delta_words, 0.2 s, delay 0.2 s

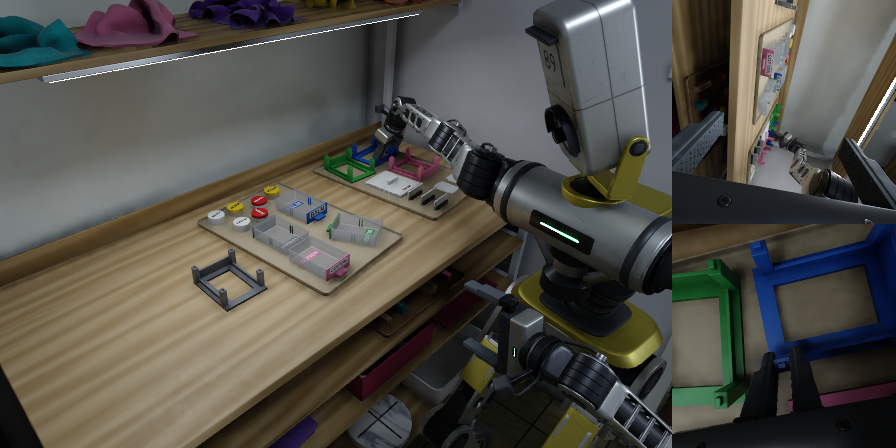R 149 696 1556, -32 91 28, 65 0 76, 13. L 242 592 647, -56 17 81, -10 -99 14, 110. Base. Camera 738, 0 53 85, 100 -1 0

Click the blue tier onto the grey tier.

R left 2 up 46 near 2 tipnear 1 cw 2 tipright 1 close 13 L right 0 B500500500
